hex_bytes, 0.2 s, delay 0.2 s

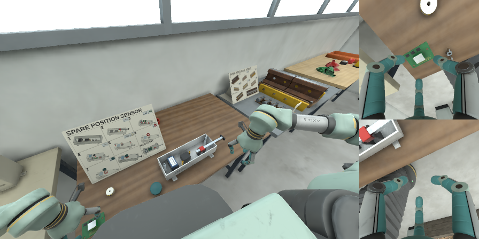R 290 513 298, 0 100 0, 91 0 -41, 57, tips 0 -36 147, 32 18 147, -32 18 147. L -359 597 58, 0 100 0, 87 0 50, 68, tips 0 42 147, 36 -21 146, -36 -21 146. Base. Head -20 43. Camera 671, 0 69 72, 100 0 0

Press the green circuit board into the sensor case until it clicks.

8008008008008008009988008008008008008008008008007FC8099368017FE7EDB098007B58017CE81180183181C801800800800800800
